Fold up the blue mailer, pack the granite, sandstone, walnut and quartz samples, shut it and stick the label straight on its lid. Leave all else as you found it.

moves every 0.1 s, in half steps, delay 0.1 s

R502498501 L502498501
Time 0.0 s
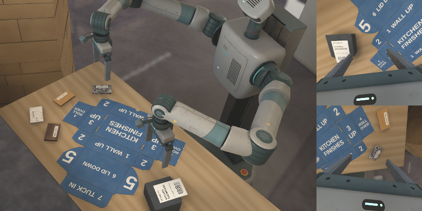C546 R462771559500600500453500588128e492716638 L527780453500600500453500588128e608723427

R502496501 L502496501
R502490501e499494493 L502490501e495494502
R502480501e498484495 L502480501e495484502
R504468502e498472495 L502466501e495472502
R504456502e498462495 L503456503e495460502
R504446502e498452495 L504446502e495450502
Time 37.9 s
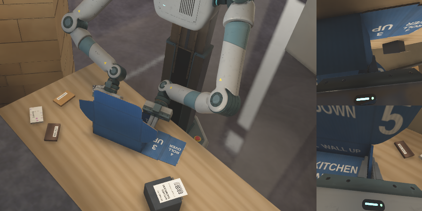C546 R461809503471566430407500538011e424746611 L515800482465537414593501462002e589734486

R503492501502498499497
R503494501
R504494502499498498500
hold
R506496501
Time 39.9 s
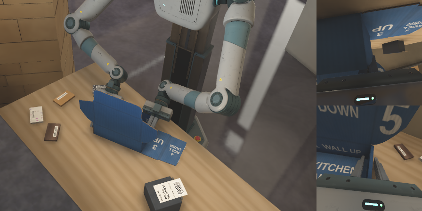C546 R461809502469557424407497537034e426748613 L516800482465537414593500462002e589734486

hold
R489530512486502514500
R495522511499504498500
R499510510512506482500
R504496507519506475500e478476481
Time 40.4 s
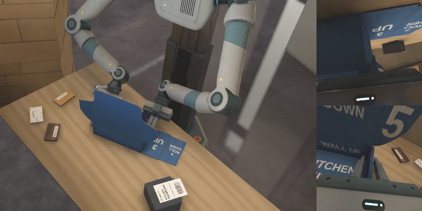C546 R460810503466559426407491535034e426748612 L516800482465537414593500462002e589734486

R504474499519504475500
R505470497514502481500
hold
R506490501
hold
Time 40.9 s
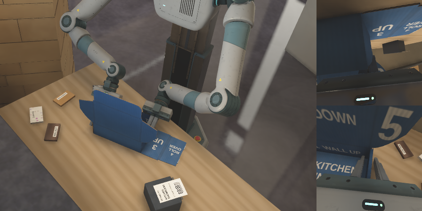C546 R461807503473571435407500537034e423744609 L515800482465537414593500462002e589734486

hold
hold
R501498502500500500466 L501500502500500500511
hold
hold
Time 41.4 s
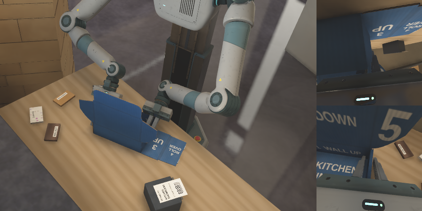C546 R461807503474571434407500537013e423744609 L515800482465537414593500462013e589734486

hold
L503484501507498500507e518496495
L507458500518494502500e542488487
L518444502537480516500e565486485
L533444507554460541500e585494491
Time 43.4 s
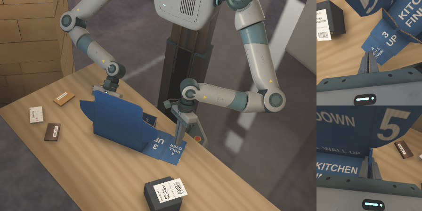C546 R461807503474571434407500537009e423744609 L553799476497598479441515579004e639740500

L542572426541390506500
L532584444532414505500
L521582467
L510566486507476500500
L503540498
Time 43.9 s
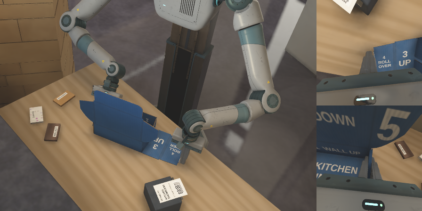C546 R461807503474571434407500537009e422743609 L559812466500600500408500539000e636744503

hold
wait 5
R498498501
hold
hold
L497502507500500500500
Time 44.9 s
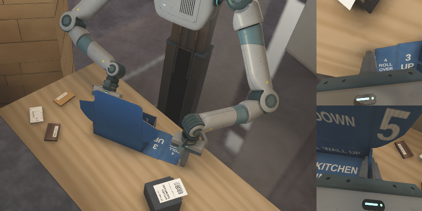C546 R461807503474571434407500537009e423743609 L559815465500600500407500537000e635746504

L492500510
L487500513
L484500516
R499498503 L485500513
L488496511
L493488507
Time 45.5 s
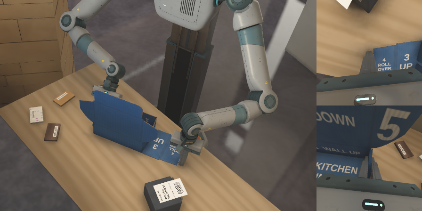C546 R461807503474571434407500537009e422743609 L558815467500600500407500536000e634747504

L496476505
L493460504
L492448506
L482440510
L473436513
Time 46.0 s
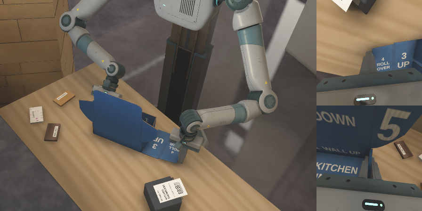C546 R460807503473571435407499537009e422743609 L557809467500600500407500537000e633745502

L459436518
L448438523
L439448527e451494473
L443460526e460482466
L492482506e505472472
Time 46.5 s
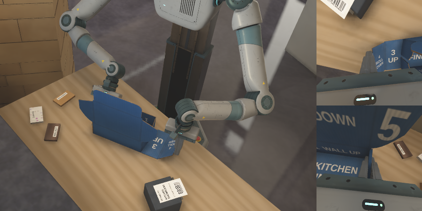C546 R460807503473571435407499537009e422743609 L550799470501600500407501537000e628744499

L548512485501500504500
L587574468504500509500
L589624467506500516500
L553616481508500523500
L512570497509500528500
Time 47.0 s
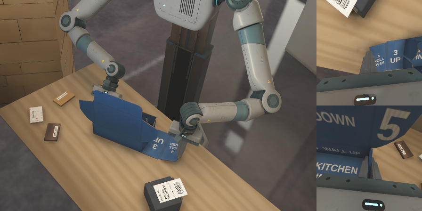C546 R461807503474571434407500537009e422744609 L556805468497600502407497537000e636741499

L481508511513500537500
L468466514515500543500
L462444518519500550500
L453440520520500551500
L446458524519500545500
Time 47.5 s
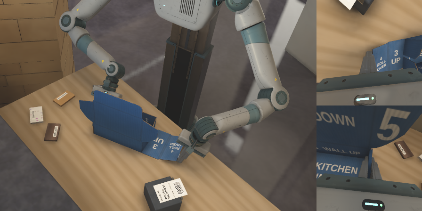C546 R461807503474571434407500537009e422743609 L555810468473596511411471536000e646741505

L437478525512500535500
L440494526501500526500
L444494524488500518500
L450478522477500513500
L450458522471500510500
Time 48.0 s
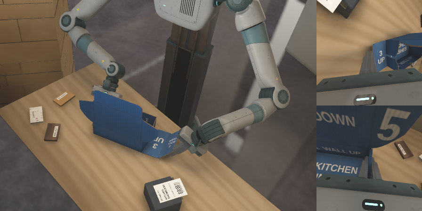C546 R461807503474571434407500537009e422743609 L544805472452586516421449534000e647744509

L442442525468500510500
L434438527469500511513
L431448527477500508500
L432464524486500504527
L430482525494498499500
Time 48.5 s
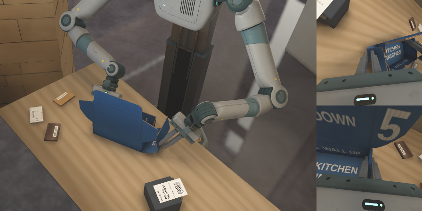C546 R461807503474571434407499537009e422743609 L532795477446584499424451544028e645748512

L425496529494498492521
L426512530492494477500
L430522532485490464507
L442528529473484453500
L454530524461482449491
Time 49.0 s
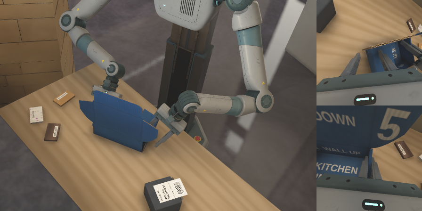C546 R461807503474571434407500537009e422743609 L518795482455589492418463543067e625754510

L470532516449480460500
L482534505442482474487
L496538498437484489500
L503540493435486500494
L507540493437490511500e522530558
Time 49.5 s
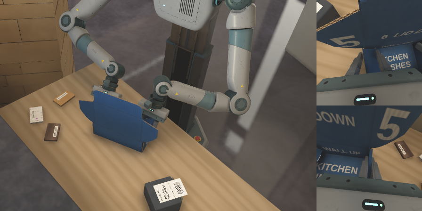C546 R461807503474571434407500537009e422743609 L513802484477589461408493540049e611760514

L504536495442496515500
L505532497451500516500
L504528499461502514500
L504520499472500512500
L504512499481500508500
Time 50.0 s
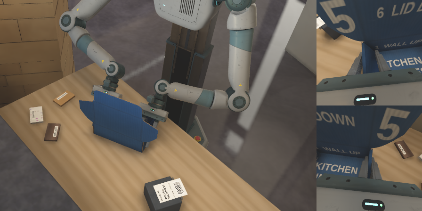C546 R461807503474571434407500537009e422743609 L513809483472565429407500537043e617766526

L509504499494500502500
L515496497505500497500
L520494494511500495500
L520492494511500495466
L514492496509500496500
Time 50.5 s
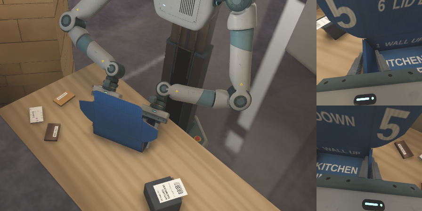C546 R461807503474571434407500537009e422744609 L515810482471564428407500537043e619765526

L509492496
L506492498
hold
hold
hold
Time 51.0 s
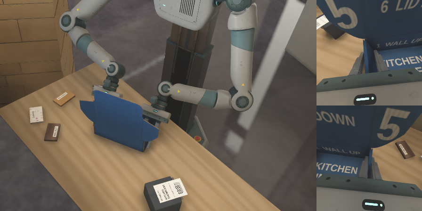C546 R461807503475571434407501537009e422744609 L515809482471566431407499537018e620765525

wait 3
L503496501
hold
hold
L502502499494500502500
L503506501489500505500
L503512501481500508500
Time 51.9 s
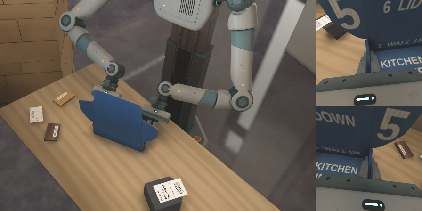C546 R461807503474570434407501537009e422743609 L516809482472566430407500537010e619765525

L503512501478500510500e511508519
L504514502477500508500e508508519
L504516502480500509500
L506518506484500506500
L506520506488500503524
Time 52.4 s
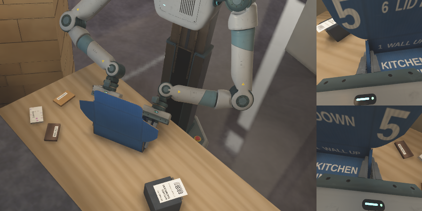C546 R461807503474571434407500537009e422744609 L515809481469557424407499537010e621765527

L509520506483500500500
L512522504479500495500
L516522502473500492500
L519526499469500490500
hold
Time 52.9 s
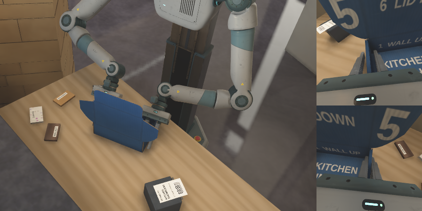C546 R461807503474571434407500537009e422744609 L516809481472557423408506538034e619766527

L516526502477500498500
L509518503497498502500
L504506507515496504500
L501490504526496507500e501490480
L496470501529496507500e500484471
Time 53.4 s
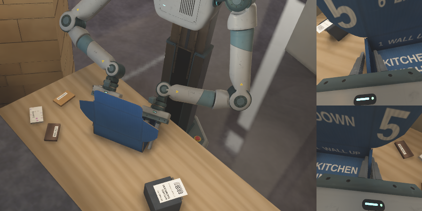C546 R461807503474571434407500537009e422744609 L517811482475564427408507537034e618766527

L494468502523500506500
hold
hold
hold
hold
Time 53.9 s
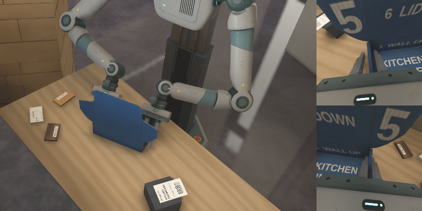C546 R461807503474571435407500537009e422743609 L516807482474571435407500537034e618764523

hold
hold
hold
L498500501
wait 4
R501498502500500500525
hold
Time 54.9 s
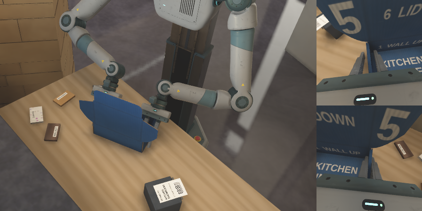C546 R461807503474571434407500537009e422743609 L516807482474571435407500537034e618764523

hold
hold
R507476514511500495500e496498498 L507478514512500497500
R519438543534500487500e485478481 L517440539534498487500
R530402574555504475505e472456461 L531402561556498479500
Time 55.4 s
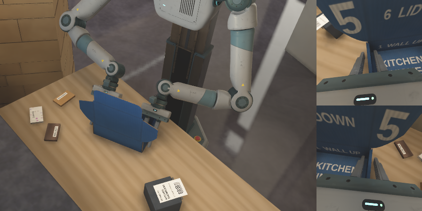C546 R461804505475575438407500538034e422743609 L517805483475575438407500537034e618764522

R537384601567512467500e468444445 L546382572572500471500
R532396616563524465511e474454455 L570390564575502469500e451466434
R521426624548542468500e486478486 L597414536574504470500e493442411
R507458625534558472512 L617434506568504471500e540414391
R499480631527572475500 L620430470556502476500e569386374
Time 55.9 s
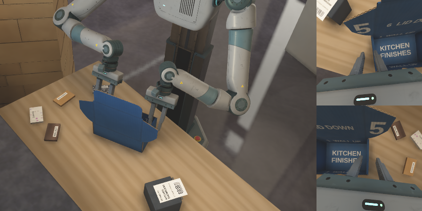C546 R466788523486594470414504551061e417736603 L527788493490596475407500537034e611759512

R494490634523580477512e491508562 L611414442545500481500e579358367
R490494639520584477500e474488568 L588392419e575332365
R487498642520588477511e460470577 L565384413517498493500e569324377
R486506644520586477500e460470594 L539408433e546364414
R485516643519582478500e469476612 L520444462e524418453
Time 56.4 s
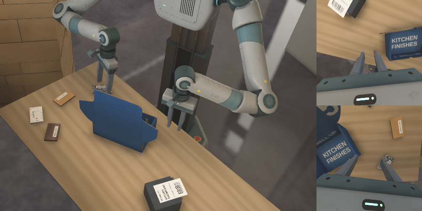C546 R464786551493599492459505591085e412734618 L546768479500600499407500537034e627726484

R480544627515564483500
R477568605509542489500
R480562567
R489540537503508498500
hold
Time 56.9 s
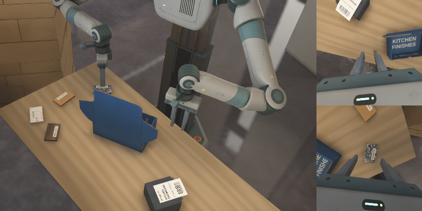C546 R461795570500600499488501599085e410732637 L547766477500600500407500537034e629722482

hold
R501500502
hold
hold
hold
R501534502500500500496
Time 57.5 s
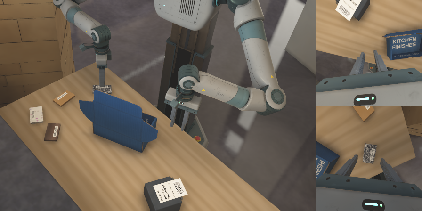C546 R460796571500600500488500599085e410732639 L547766477500600500407500537034e628722482

R499566503
R501590504
R499588503
R501570502
R501548502
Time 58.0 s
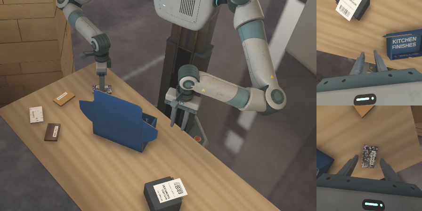C546 R460809571500600500488500599081e413735641 L547766477500600500407500537034e628722482

R503528501
R501514502498500501460
R501506502498500501460
R501502502498500501460
R501500502500500500490
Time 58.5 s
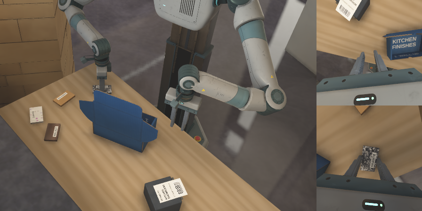C546 R460814571500600500488500599055e415738642 L547766477500600500407500537034e628722482

R501494502500500500490 L501498502
R501454502500500500490e484482491
R501408502e474468486
R502368496498498501500e467460472
R511354488500494500500e470466455
R529368461500482500500e485486414
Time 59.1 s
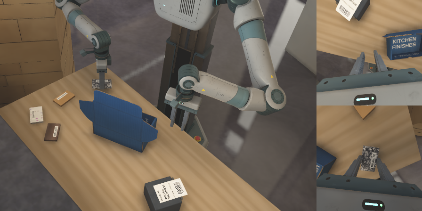C546 R461798570500600499487501599055e410733639 L547766477500600500407500537034e628722482

R549390429500468500500e494492369
R569430398500454500500e505490328
R580460379501444502500e515482307
R586484370501440502500e530486308
R590494365500438500500e548492321
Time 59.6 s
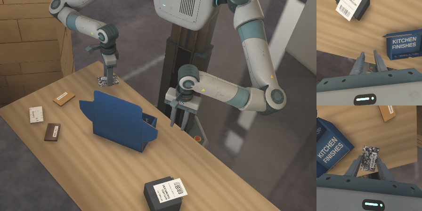C546 R472785552500600500459500591055e412730609 L547766477500600500407500537034e628722482

R590498365500438500500e563496335
R590500365499438498500e572494345
R590500365497438499500e578488354
R590500365497440499500e582482360
R590500365497440499500
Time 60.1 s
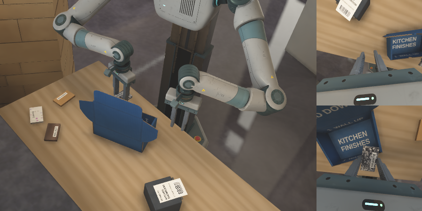C546 R490785525500600500426500567055e425729578 L547766477500600500407500537034e628722482

R589502368497440499500
R577520385497448499500
R561536411498458501500
R536536447498474501500
R518522473
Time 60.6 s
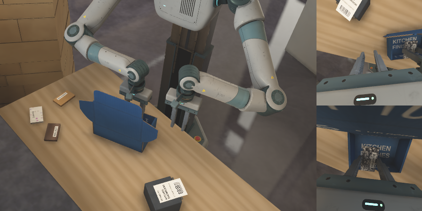C546 R504789504500600501408499540055e439726561 L547766477500600500407500537034e629722482

hold
R500502500
R499500503499500498500
hold
hold
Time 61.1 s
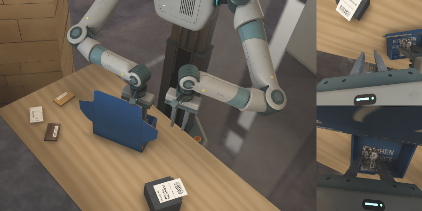C546 R505791502500600500407500537055e442727558 L547766477500600500407500537034e628722482

R499538503
R499578503
R498610504e522542519
R499614503e524542518
R499590503
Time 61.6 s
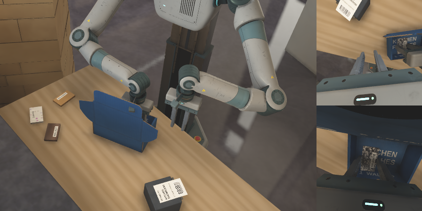C546 R505805502500600500407500537055e444732561 L547766477500600500407500537034e629722482

R499560503
R498530501
R499514503500500500514
R499506503
hold
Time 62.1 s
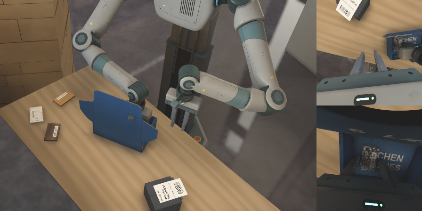C546 R505813502500600500407500537069e446735562 L547766477500600500407500537034e629722482

hold
R499490503
R499444503
R497390502
R486350507e458438480
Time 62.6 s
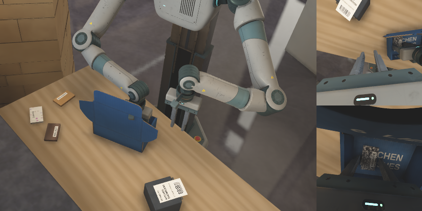C546 R505807502500600500407500537069e445733562 L547766477500600500407500537034e629722482

R468342517e443432487
R426376537e420440520
R387420557e398456559
R355460571e386466591
R339482577e383470610
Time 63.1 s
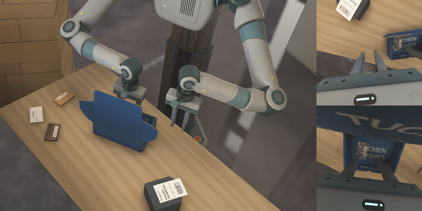C546 R494786507500600499407500537069e434724563 L547766477500600500407500537034e629722482

R335490577e387466619
R336492579
R338492578
R337492573
R333492557
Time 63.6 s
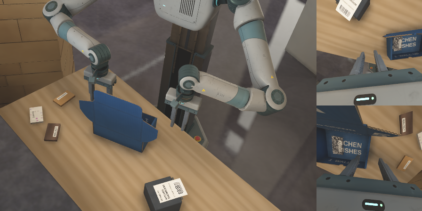C546 R462784521500600499407500537069e412717587 L547766477500600500407500537034e629722482

R333492528
R345494474
R364496423500498500504e495468475
R385498382500490500500
R402502366499476503515
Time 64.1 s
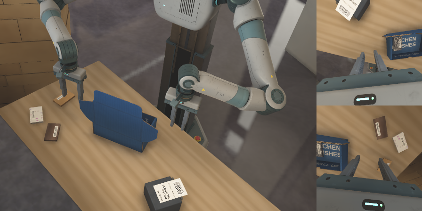C546 R431783520501600500407501536073e402710601 L547766477500600500407500537034e629722482

R426512386499452503500
R445526414498434504500
R453556438497438502500
R458578451497454502500
R469570465
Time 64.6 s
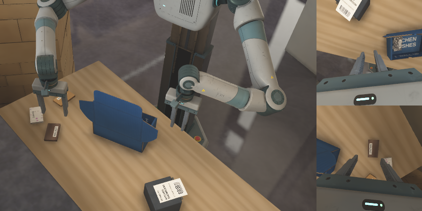C546 R417788501501600500400501505084e407708586 L547766477500600500407500537034e629722482

R482546481
R494518492
hold
hold
hold
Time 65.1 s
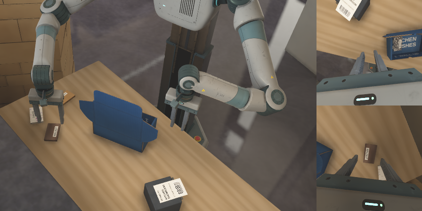C546 R414796497500600500400500498084e411711581 L547766477500600500407500537034e629722482

hold
hold
R503498501
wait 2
R499534503500498500497
R499568503500498500496
R498592504e532538479
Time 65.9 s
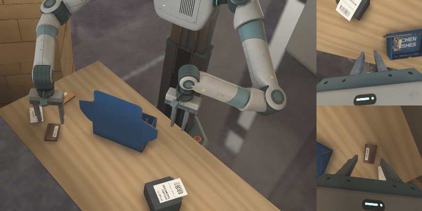C546 R414797497500600499400500498081e412711581 L547766477500600500407500537034e629722482

R499590503
R499570503
R499548503
R499526503
R501514502500500500460
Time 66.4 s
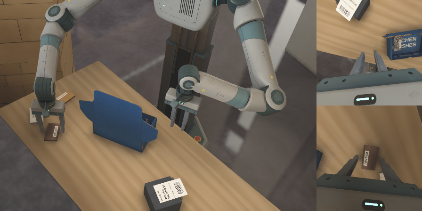C546 R414813497500600500400500497080e417719579 L547766477500600500407500537034e629722482

R501504502500500500460
R501500502500500500460
R501498502500500500490
R501490502500500500490
R501448502500500500490
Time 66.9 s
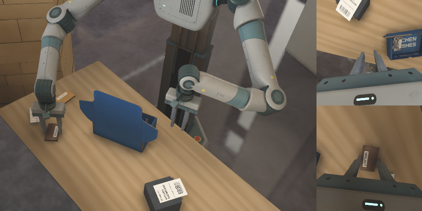C546 R414814497500600500400500497055e417719578 L547766477500600500407500537034e629722482

R499398503
R502356506500504500500
R509342513500512500500e453430520
R525362527500534500500
R542394544500556500500
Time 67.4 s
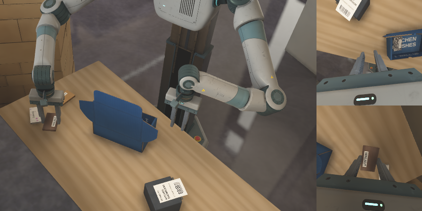C546 R415791498499600499400499503055e409709583 L547766477500600500407500537034e629722482

R562436578502564499500
R581466609501558497500
R593486635501540497500
R602496641e474516590
R623500618e491518554
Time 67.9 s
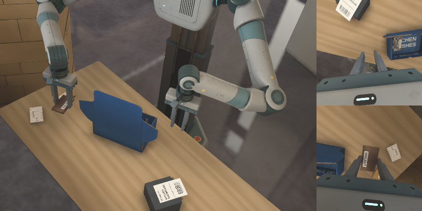C546 R429783517499600498407500536055e402709599 L547766477500600500407500537034e629722482

R643504580
R661504524
R667506479
R669506447502500499500
R667504433
